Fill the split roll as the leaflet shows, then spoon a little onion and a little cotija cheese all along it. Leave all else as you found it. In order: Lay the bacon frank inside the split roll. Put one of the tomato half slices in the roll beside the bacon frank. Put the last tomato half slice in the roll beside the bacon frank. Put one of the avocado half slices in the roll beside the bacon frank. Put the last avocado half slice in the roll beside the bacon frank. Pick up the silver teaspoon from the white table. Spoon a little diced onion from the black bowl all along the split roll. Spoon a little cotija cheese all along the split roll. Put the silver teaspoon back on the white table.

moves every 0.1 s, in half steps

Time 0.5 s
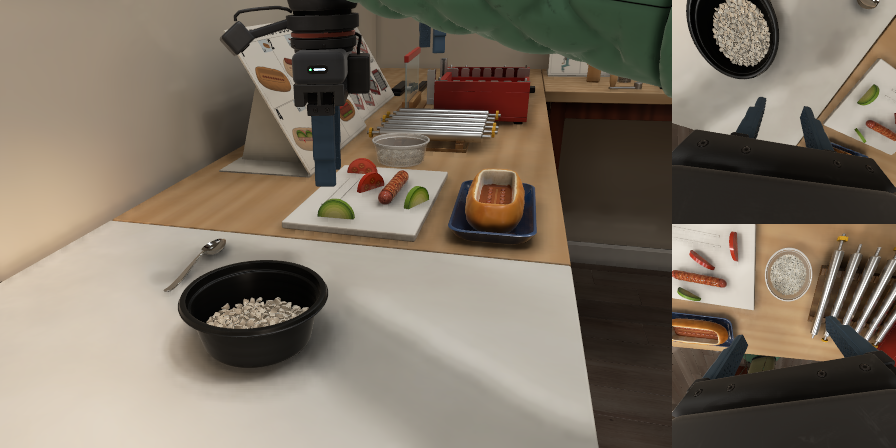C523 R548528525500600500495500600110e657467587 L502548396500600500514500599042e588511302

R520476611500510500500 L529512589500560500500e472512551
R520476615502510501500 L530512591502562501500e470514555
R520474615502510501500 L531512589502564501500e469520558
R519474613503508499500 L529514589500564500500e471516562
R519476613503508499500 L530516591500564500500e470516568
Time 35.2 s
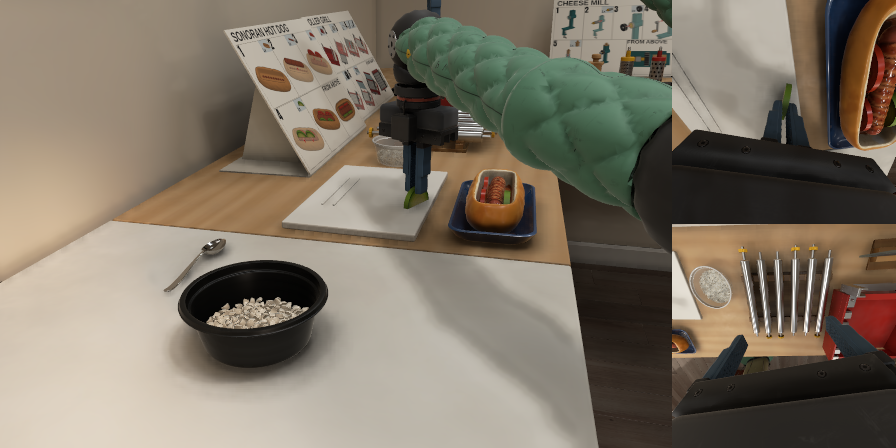C523 R556518575500600500509500600110e677488605 L534574457500600500574500432008e572532336

hold
hold
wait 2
L501474498e500490509
L504448497e501476512
L515426496500496500500e503464513
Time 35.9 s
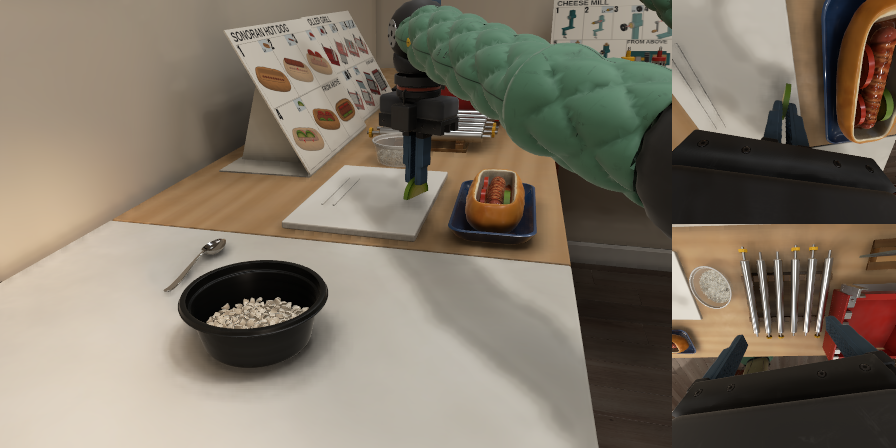C523 R556518575500600500509500600110e677488605 L534569457500600500574500432007e572528337

L531418496500488500500e504458509
L566442493500474500500
L599476489500464500500
L613496489501460498500e506494479
L608496489501460498500
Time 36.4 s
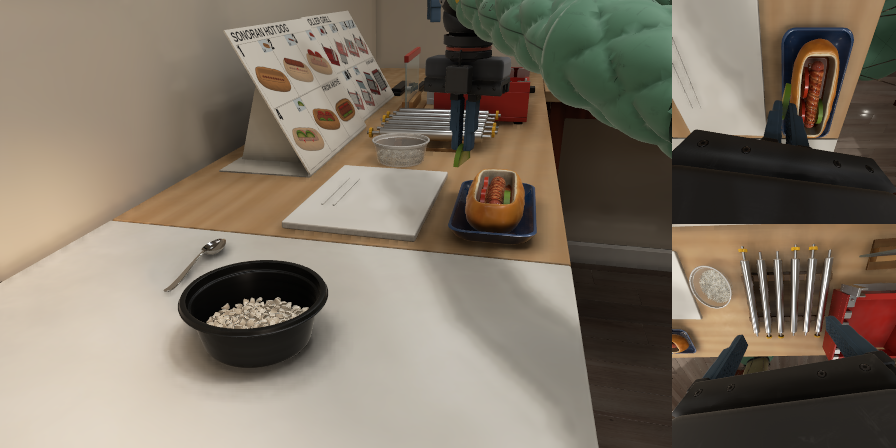C523 R556518575500600500509500600110e677488605 L553558455500600500588501453007e575520331

L588498490500466500500
L565500495500476500500
L538506496501488498500
L515512496499494497500
hold
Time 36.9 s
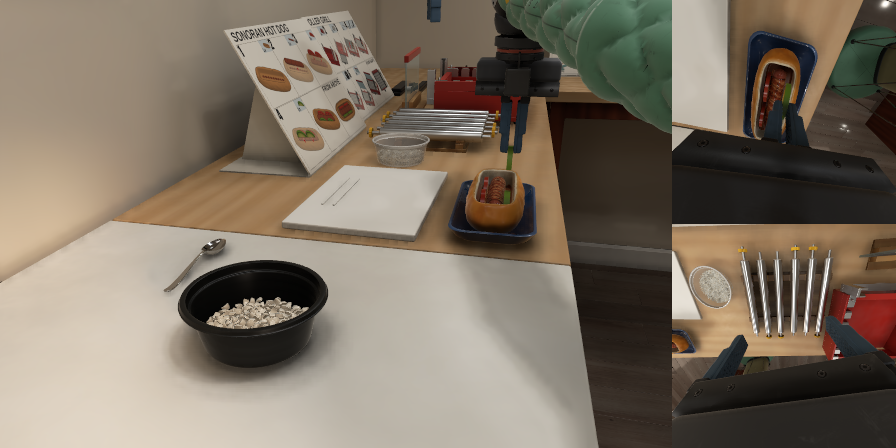C523 R556518575500600500509500600110e677488605 L568559454500600500596500472007e576519328

hold
hold
L506512496
L507526495
L504532496
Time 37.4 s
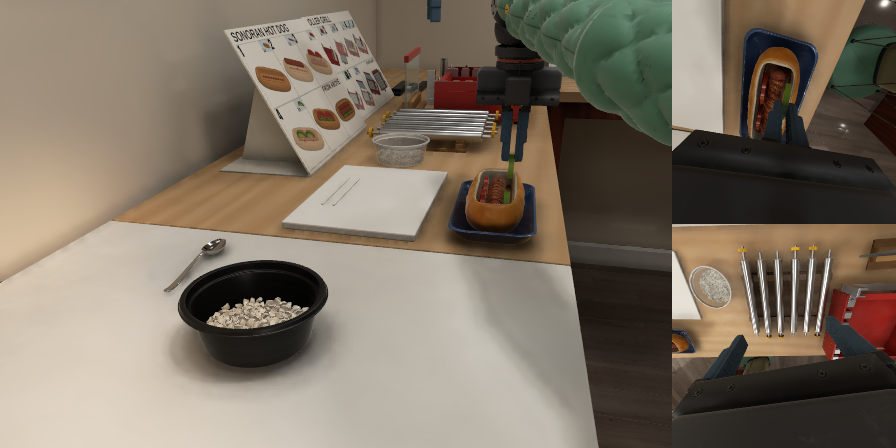C523 R556518575500600500509500600110e677488605 L568563453500600500596500472007e576521328

L501530498502500501500e496516503
L501524498e496516503
L503516499500500500508e496516504
L503508499
L503502499
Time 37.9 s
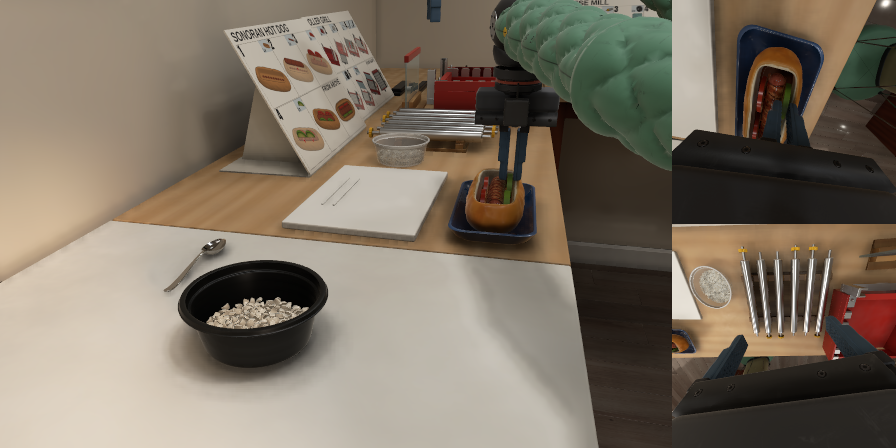C523 R556518575500600500509500600110e677488605 L568569453500600500596500472015e575524327

hold
hold
hold
L504470497
L497448496500496500513
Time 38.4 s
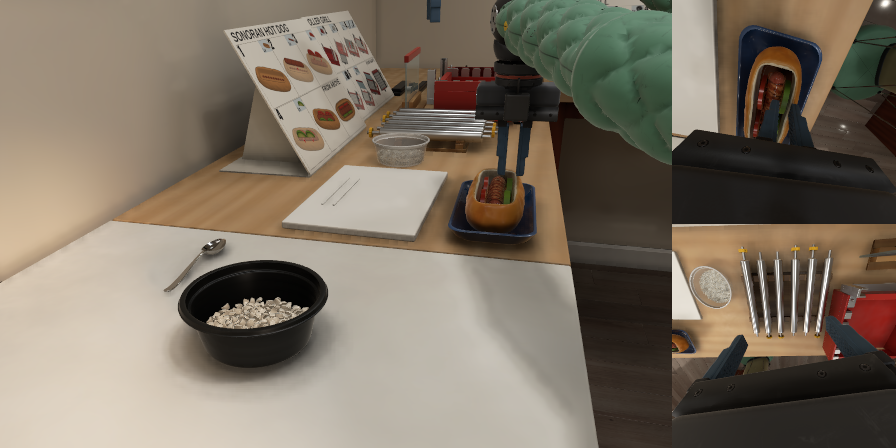C523 R556518575500600500509500600110e677488605 L568565453500600500596500472015e575523327

L472452484496476500500
L445470470489454499500
L429484462487442498500e504476506
L421496461486436497500e502480510
L424500460486436497500e499486515
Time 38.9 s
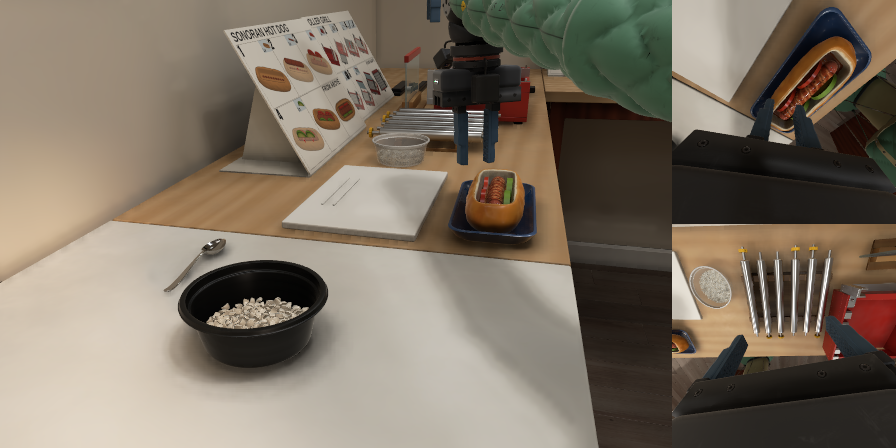C523 R556518575500600500509500600110e677488605 L553560446504600491599498513028e577515327

L424502460486436497500
L426502461486436497500e501476521
L423500461487434494500e504462524
L425498462488436492500e499476529
L427500463489436490500e492502530
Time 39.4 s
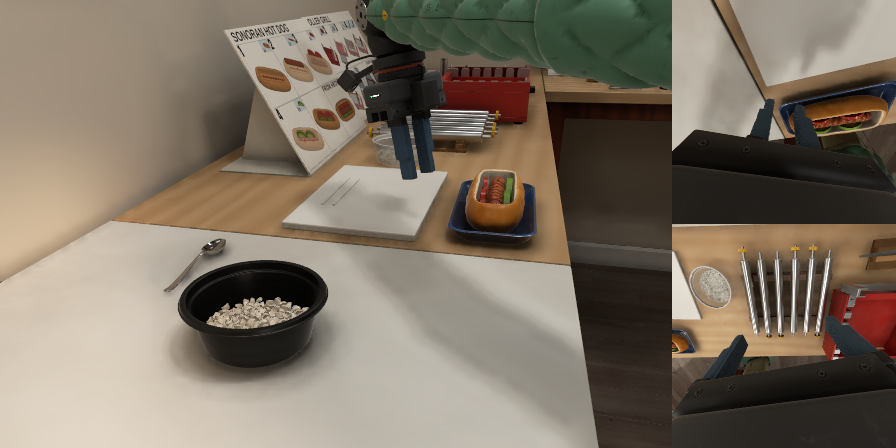C523 R556518575500600500509500600110e677488605 L530561435519597485568498573028e578508330

L427502463491436491500e487516529
L424502464492434489500e487520531
L426500465495434488500e484528532
L427500468496436487500e486530533
L427500468497438487500e484530537
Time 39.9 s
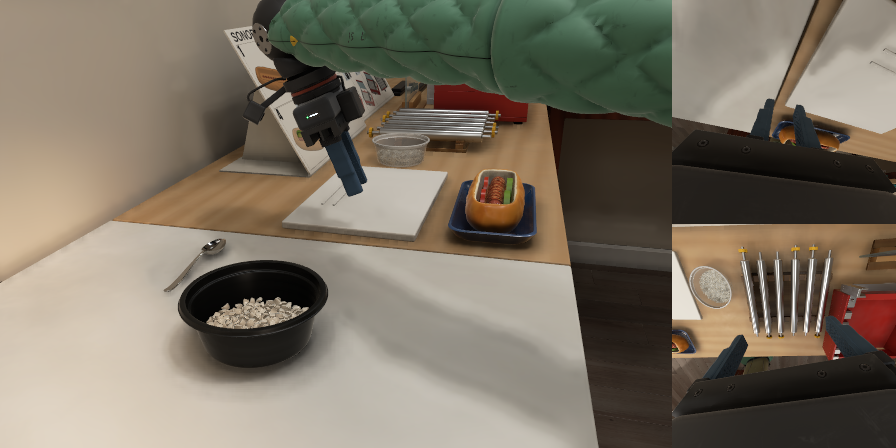C523 R556518575500600500509500600110e677488605 L508562426538593497513498599028e576512335

L426500469500436487500e484534537
L426502469502436487500e484538537
L423500470502436487500e486536542
L422500472504436488500
L420502471506436487500
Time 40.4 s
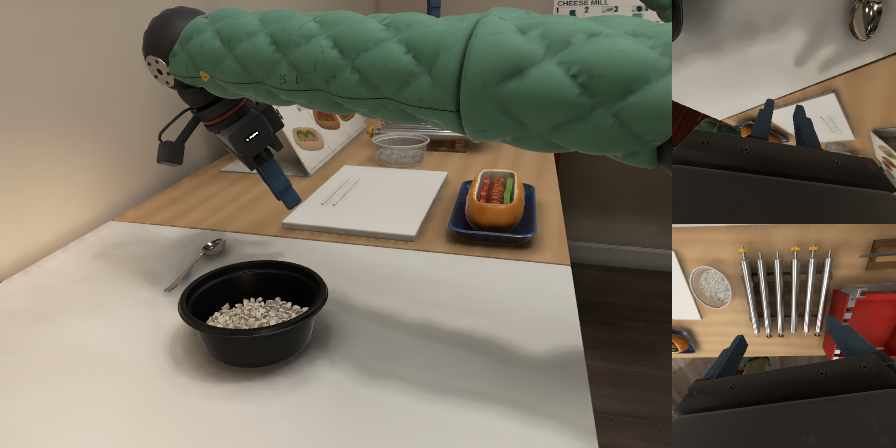C523 R556518575500600500509500600110e677488605 L486563418544587525452499588028e573519341

L422500472510436489500
L420500473511436492500
L418500472511434492500
L421502474511438492500
L428502473510442494500
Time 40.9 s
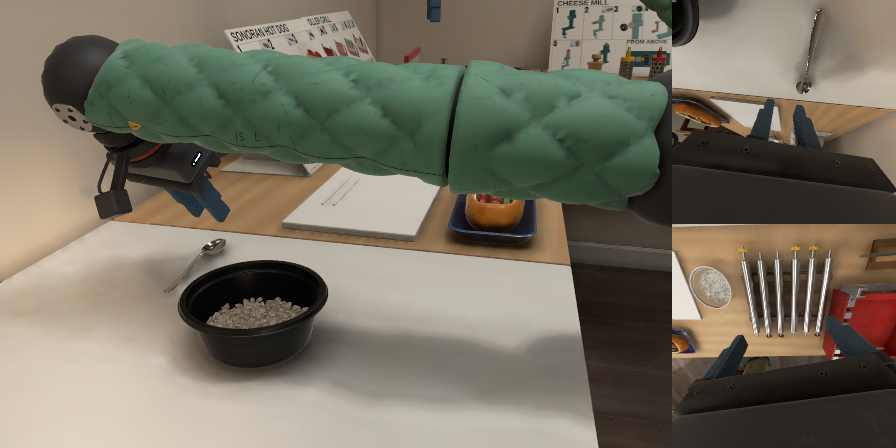C523 R556518575500600500509500600110e678488605 L463564411528579555411500545028e571528347

L444504478509452496500
L467512486505472498500
L493520496502490501500
L506514501
hold
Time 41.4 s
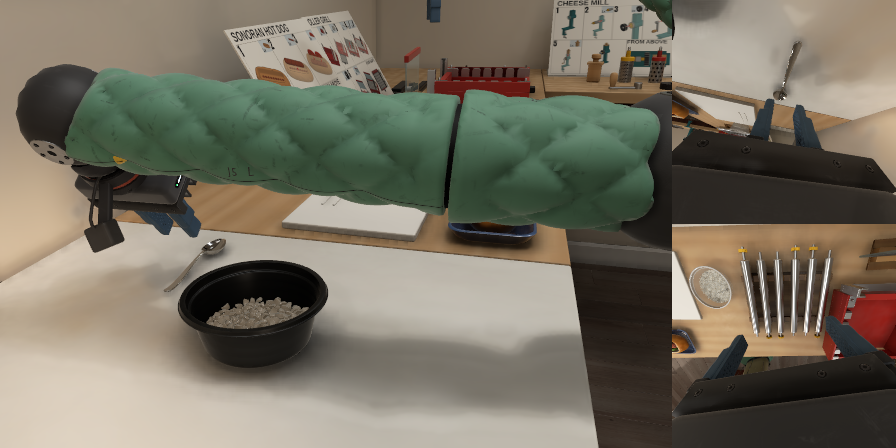C523 R556518575500600500509500600110e678488605 L456568409519577561404501528028e570533348

hold
hold
L510518498500502500500
L513540497500504500500
L512550495
L509544496e496528525
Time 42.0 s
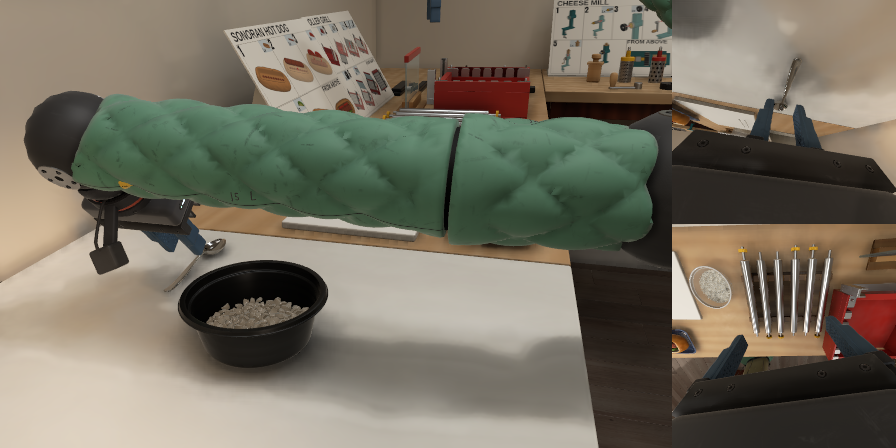C523 R556518575500600500509500600110e677488605 L456575409520577561405501530028e570536346

L508534497
L508518497
L507508499
L505500498
hold
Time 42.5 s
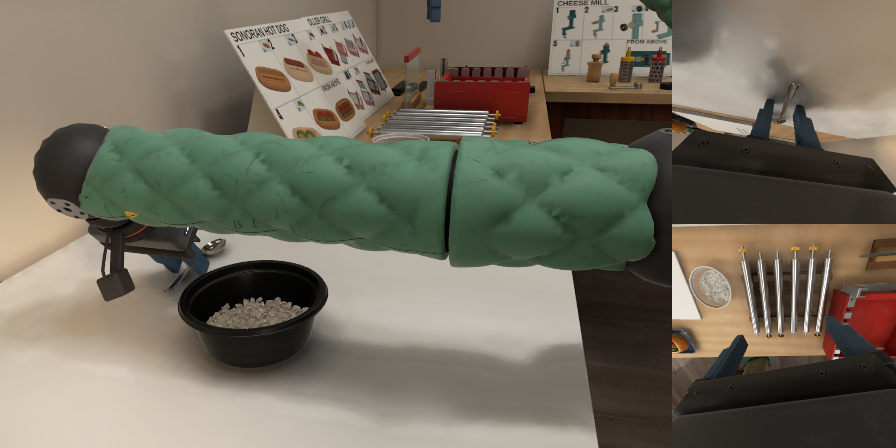C523 R556518575500600500509500600110e678488605 L457581409520577561405501530028e570538345

L506496496499500502472
hold
L505496498502500501500
hold
hold
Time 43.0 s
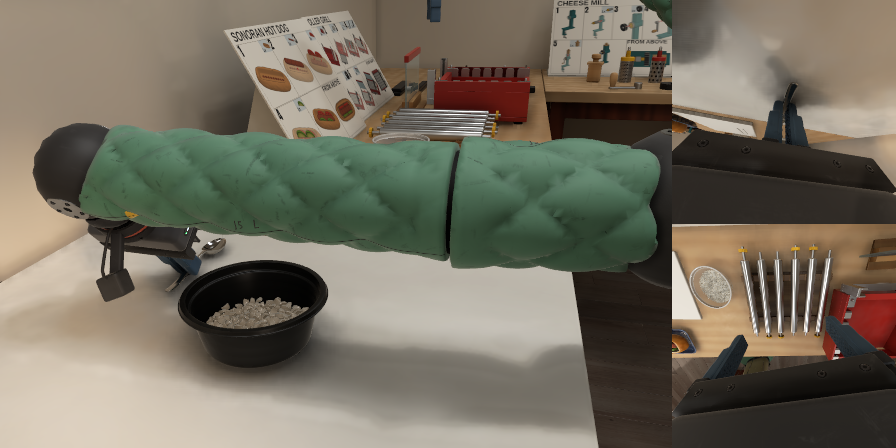C523 R556518575500600500509500600110e678488605 L457580409519577561405500530006e570538344

hold
L507474499
L507450495500502500500
L511432474494504504500
L517428453487508507500
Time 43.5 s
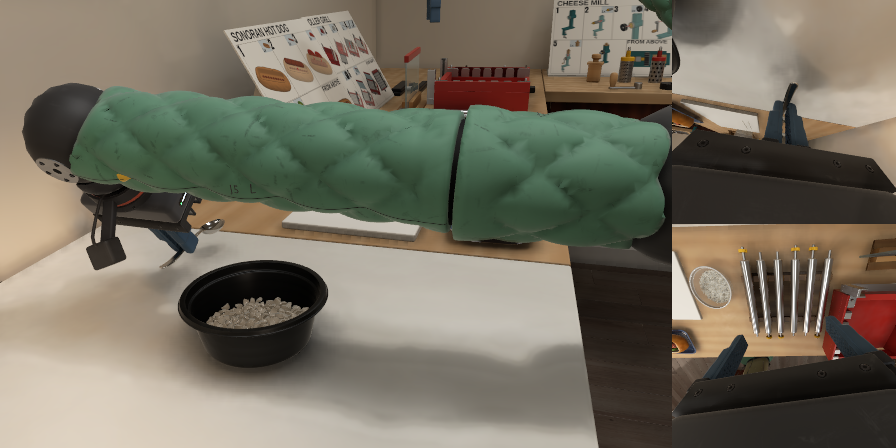C523 R556518575500600500509500600110e678488605 L457570405519579558405499532006e571534344

L519434422482514509500e505456507
L521456405477518511500e509462496
L522462399475520514500e508468479
L523464395475520514500e513464471
L526464399476520512500
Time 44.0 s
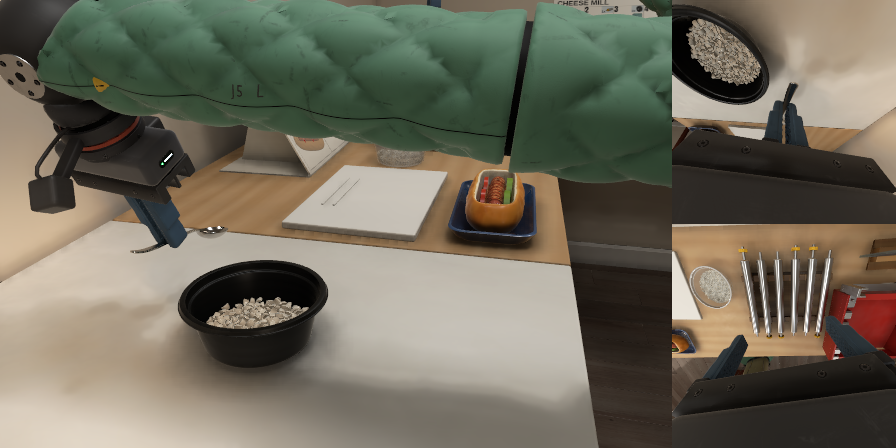C523 R556518575500600500509500600110e678488605 L462558379517592536413497549006e575520330

L526462403476520512500
L525464405473520513500
L525466405475518514500e518466464
L522474420479514510500e517472475
L518480437485512508500
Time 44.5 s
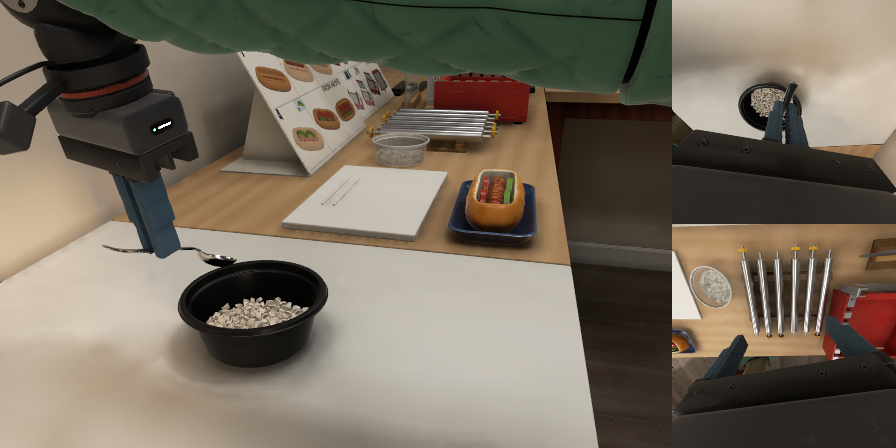C523 R556518575500600500509500600110e678488605 L468550355510599513422499563006e584508313

L512500468491508504500
L506514487
L503512499
L503502499
hold
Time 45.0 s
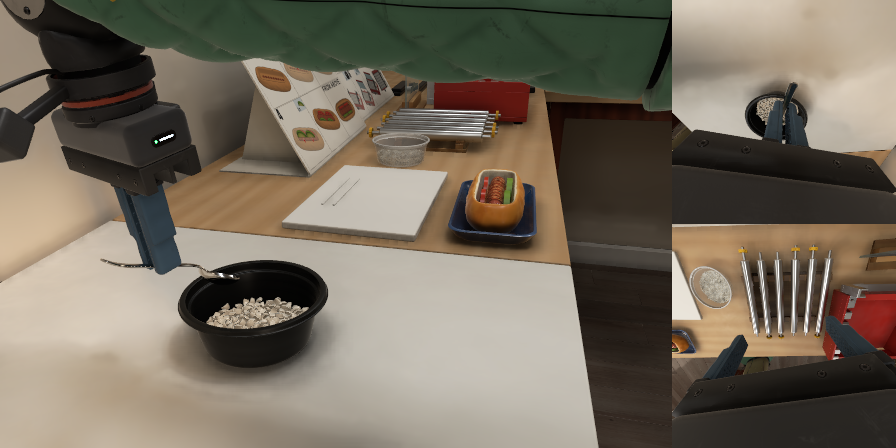C523 R556518575500600500509500600110e677488605 L468552353509599510424500565006e585508310

hold
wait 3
L503498499
hold
hold
L504502500490500511500
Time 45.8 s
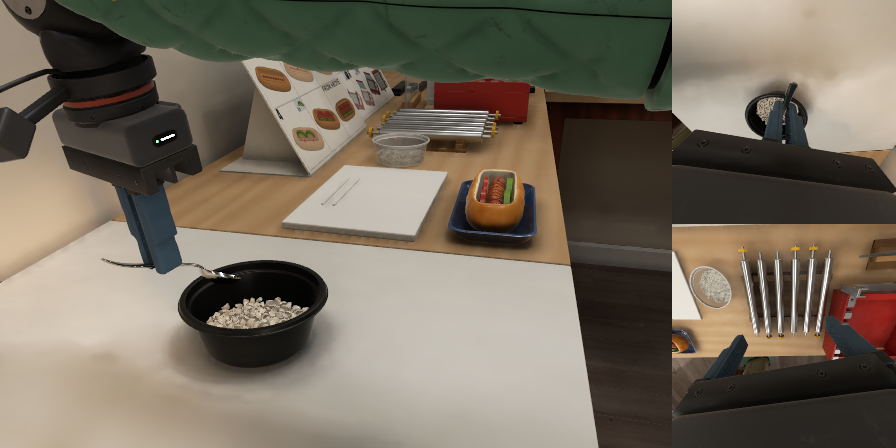C523 R556518575500600500509500600110e677488605 L468552353509599511424500565006e585508310

L505506503479500519500
L509506504472500524500
L508506506469500527500e511468501
L510510507469500527500
L510512507470500525500
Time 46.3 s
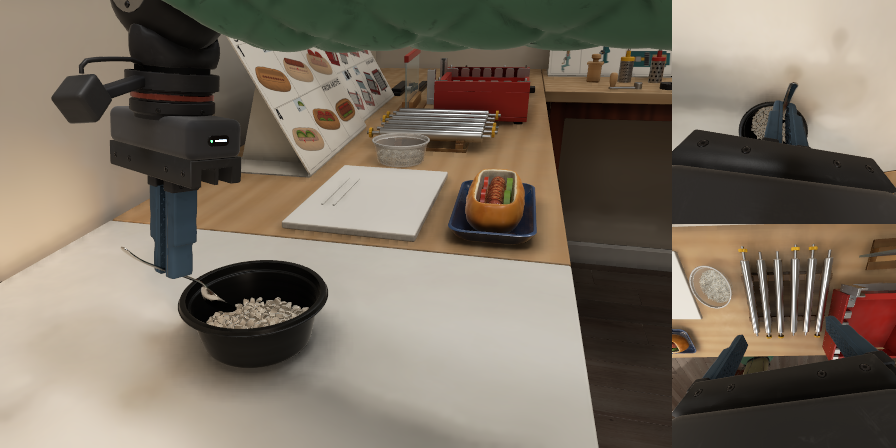C523 R556518575500600500509500600110e678488605 L470555355487598485424500565006e591499305

L508520506480500517500
L508526506491500509500
L509530504500500500500
L511528505508500493500
L512522508516500486500e481534511
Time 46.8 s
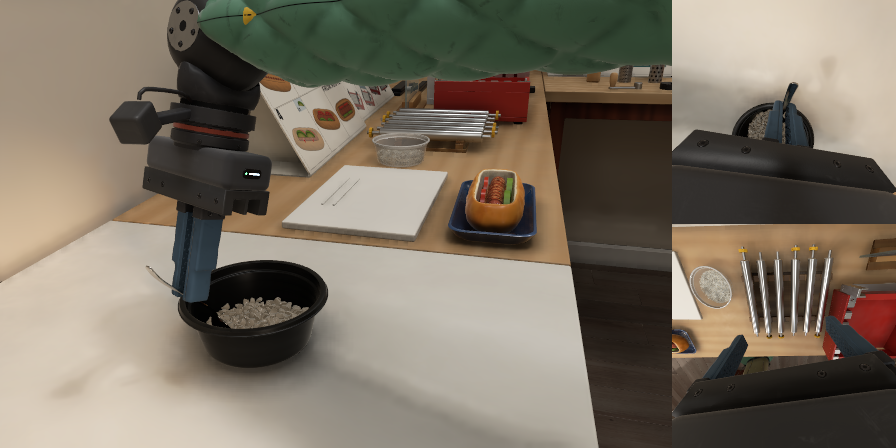C523 R556518575500600500509500600110e677488605 L472563357481596478424500565006e591499304

L511514510522500482500e480534512
L512512513522500482500
L513514511520500483500
L514510512519500485500
L514508512518500487500
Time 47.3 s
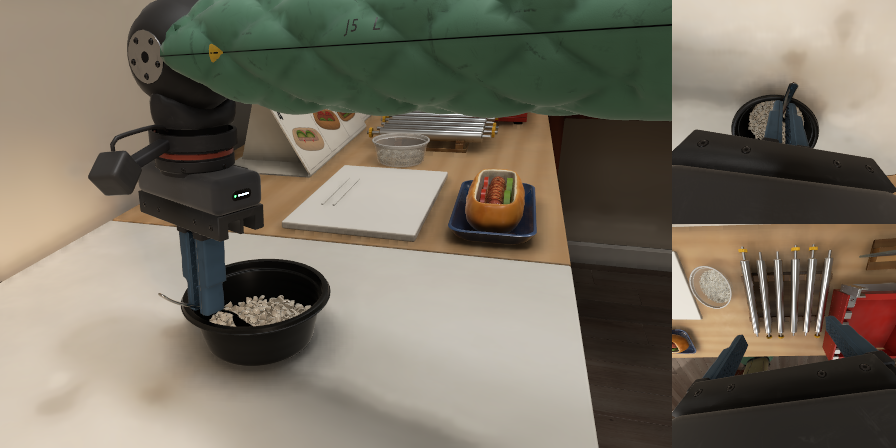C523 R556518575500600500509500600110e677488605 L474567360496600495424500565006e589506303

L514506512514500489500
L513506511511500492500
L513506511508500493500
L513506511509500491500
L510506507513500488500
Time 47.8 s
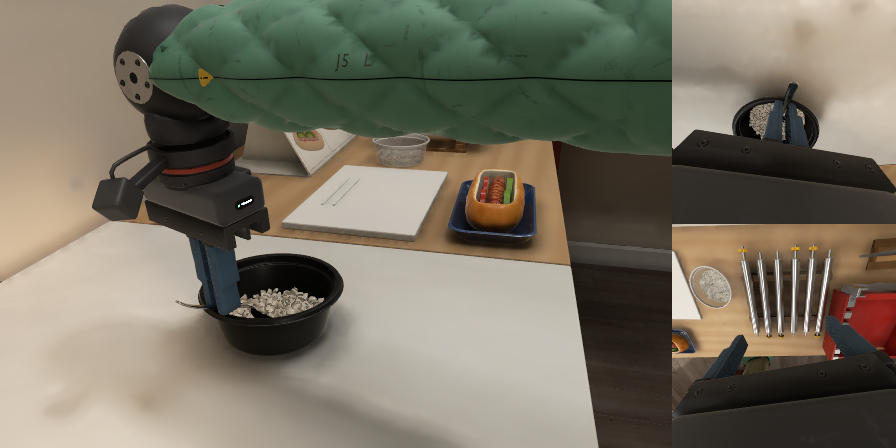C523 R556518575500600500509500600110e677488605 L477569364506600507424500565006e588511302

L507504504515500488500
L505500503521500484500
L503496499526500479500
L501494498530500477500e473540536
L502490496531500473500
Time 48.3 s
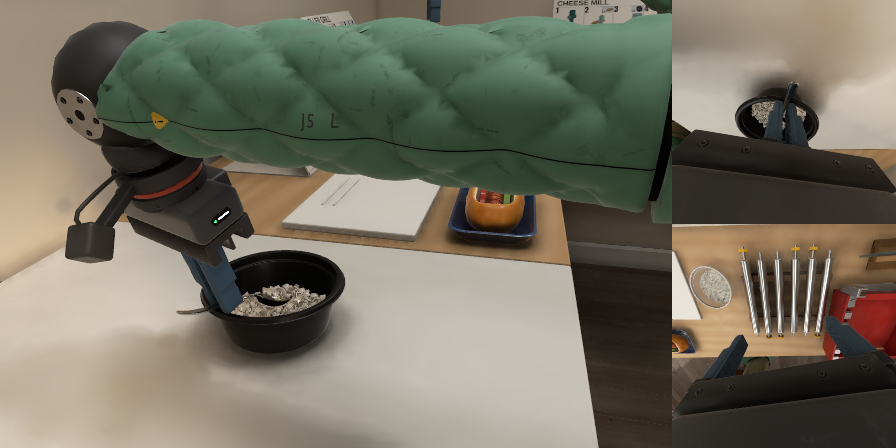C523 R556518575500600500509500600110e677488605 L478568364522594527424500565006e585518305

L502486496531500473500
L502486496530500475500
L502474496522500482500
L504466500512502490500
L526470524504510497500
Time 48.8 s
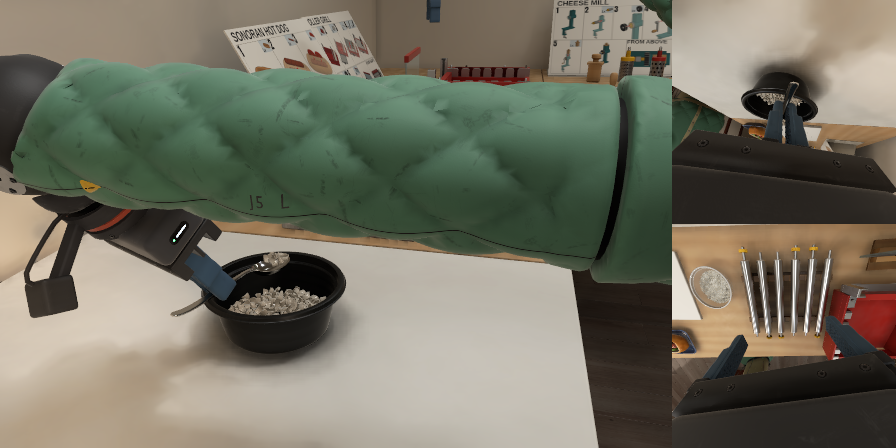C523 R556518575500600500509500600110e678489605 L477563364539579546424500565006e581525311

L547484553500516500500
L560492568499520502500e501494503
L563494574499520502500e496494507
L566494578500522500500e496494513
L566496578500522500500
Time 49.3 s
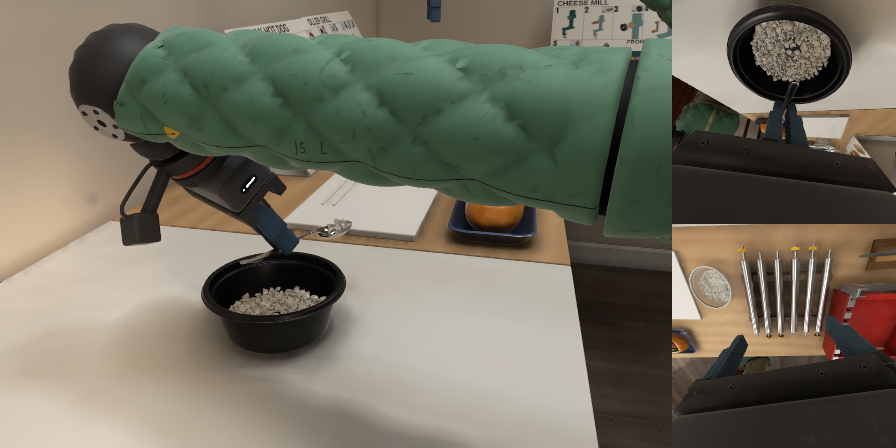C523 R556518575500600500509500600110e678488605 L493561382546580538437500578006e583521308

L565494580501520503500
L567494581501522503500
L570494580499522502500e487496529
L570494580499522502500e487490534
L568492579499522502500
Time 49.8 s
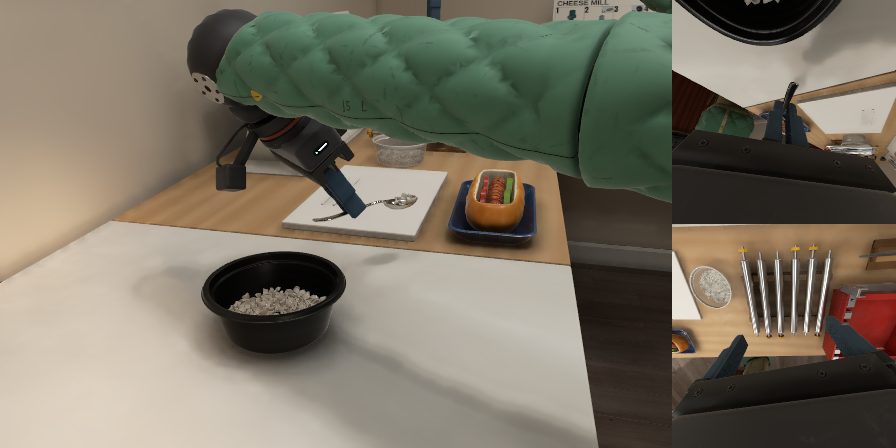C523 R556518575500600500509500600110e677488605 L511560404551582527454499589006e582518310

L570494580500522500500
L568494579500520500500
L568494579499520502500e482496549
L568494579499522502500e481494555
L567494576499520502500e481498555
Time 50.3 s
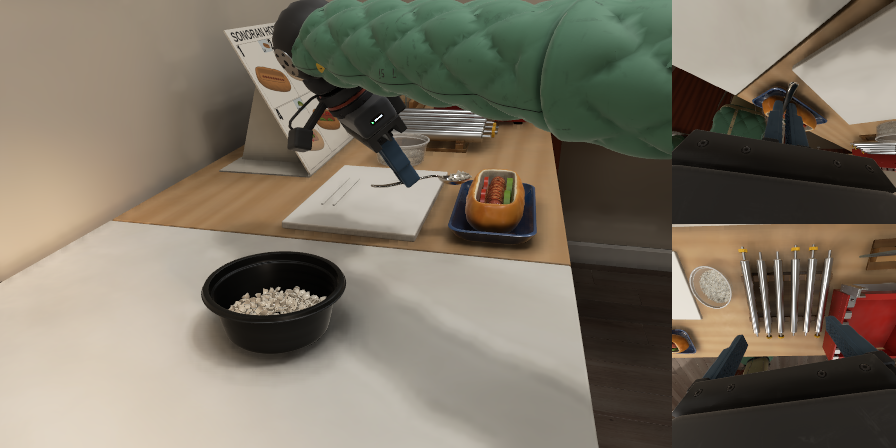C523 R556518575500600500509500600110e677488605 L529559427554583515474500597006e579516320

L554496561500516504500e486496546
L541498543499512506500
L525502522498506513500
L511504505498502517500
L505500498499500511500
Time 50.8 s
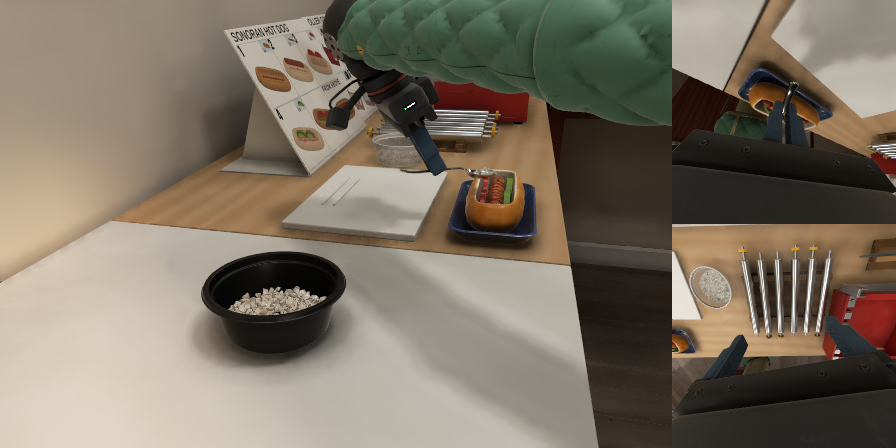C523 R556518575500600500509500600110e677488605 L539560437549587508483500599006e579512324

L504498497500500504500
hold
hold
hold
hold
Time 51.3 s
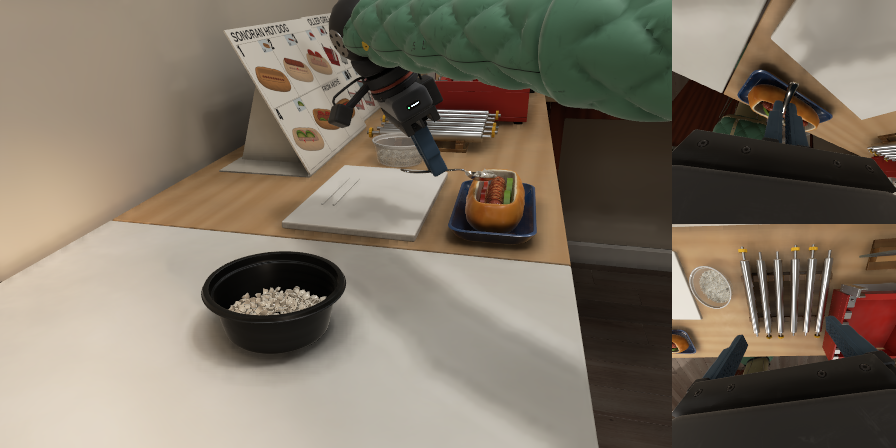C523 R556518575500600500509500600110e677488605 L539560437546588508483500599006e579512324

hold
L504492497498500513500
L504484497494500526500
L507476499493500537500e516450499
L509476500494500544500e521444495
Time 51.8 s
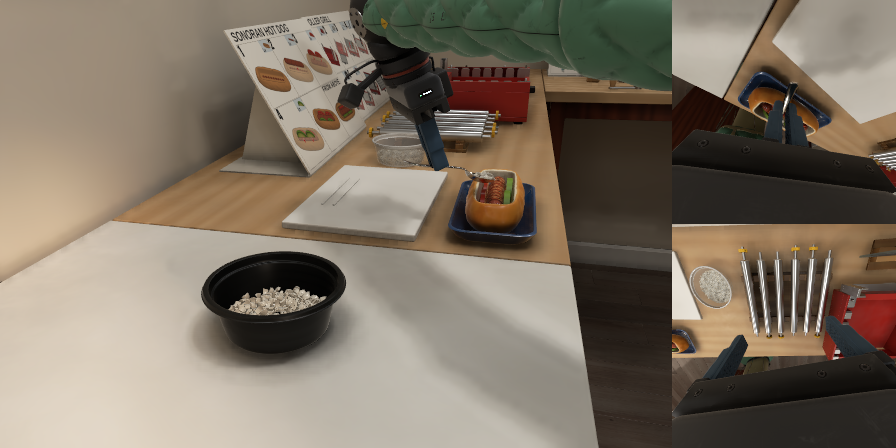C523 R556518575500600500509500600110e677488605 L539558437531595505483500599006e582505322

L513474497492500547500e524442492
L516474495492500547500e526442493
L520474492492500547500
L522474491493500546500
L525476490493500546500
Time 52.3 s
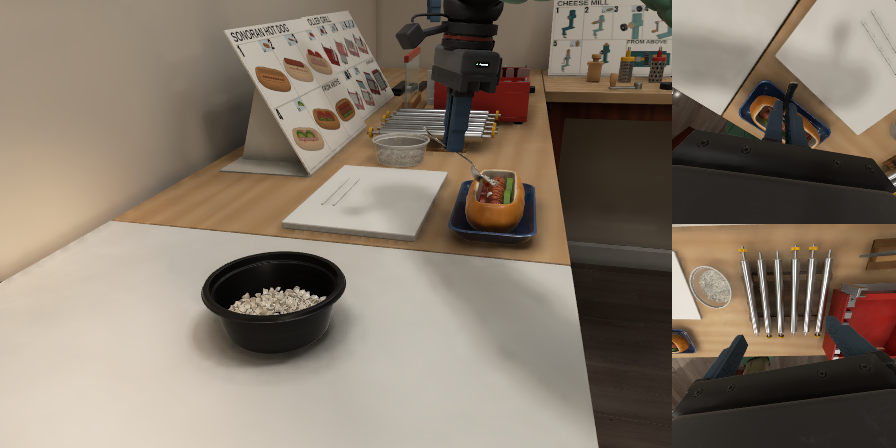C523 R556518575500600500509500600110e677488605 L543552436487599498483500599006e591488317

L527478491491500545500
L529478492491500545500e529444510
L530482493493500546500e528444516
L530484493492500547500
L530488493492500547500
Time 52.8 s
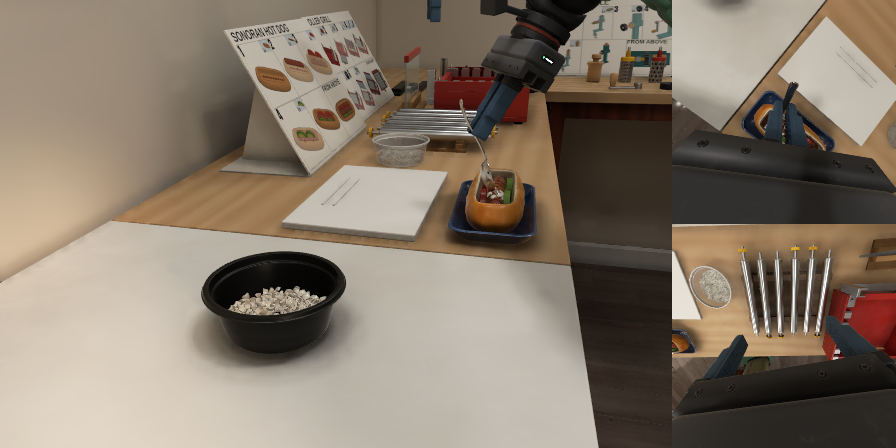C523 R556518575500600500509500600110e677488605 L551547435445583491483500599006e600472318

L532490494493500546500
L533494496492500543500
L529496501493500537500e506470550
L521498502495498527500
L513496500497498514500
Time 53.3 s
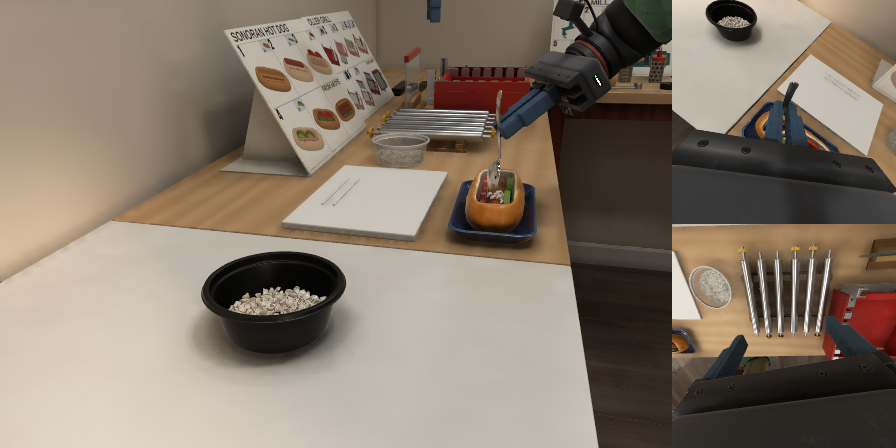C523 R556518575500600500509500600110e677488605 L558546435419557486483500599006e604462327

L504498496499500502500
L496492496502500487500
L487488496505500473500
L479484494508500457500e489532459
L470484492510502445500e485544454
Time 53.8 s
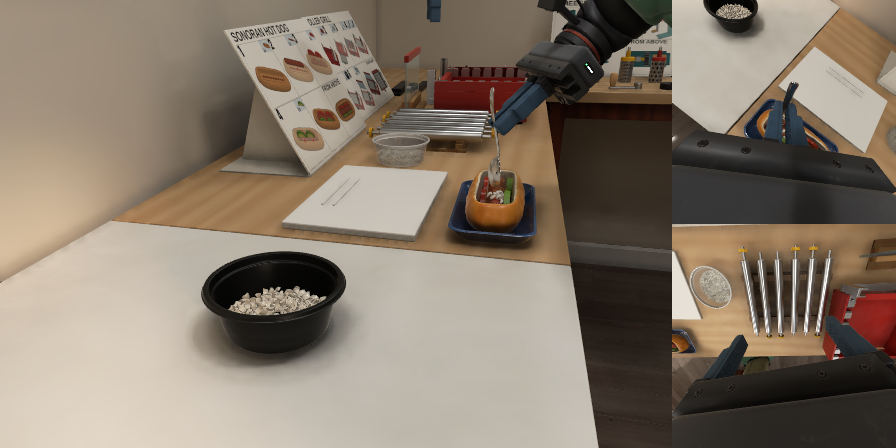C523 R556518575500600500509500600110e677488605 L555545434430571487483500598006e603465321

L456486485508512444500e479558449
L442492478506526447500
L431496468502542461500
L425500462497554474500
L423502461496560482500e477566470
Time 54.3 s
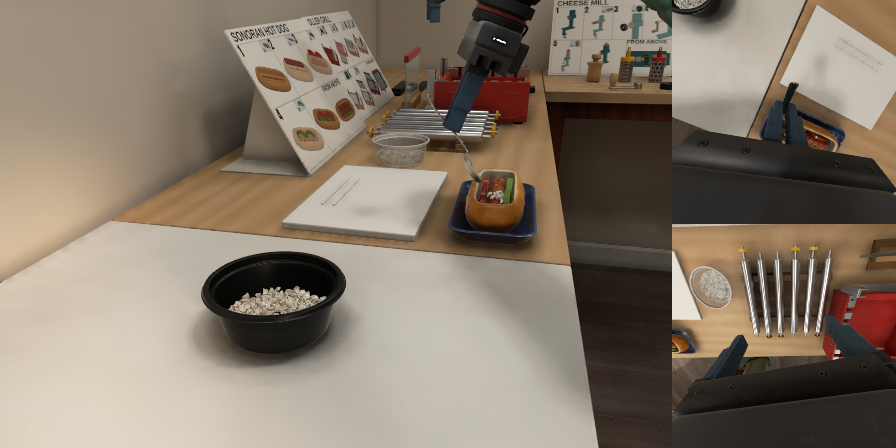C523 R556518575500600500509500600110e677488605 L540543428464593502508501600006e598483306

L425502462495560484500
L427504463492562485500
L429506464492562485500
L432504466489560486500e466546523
L435504465487562487500e467534535
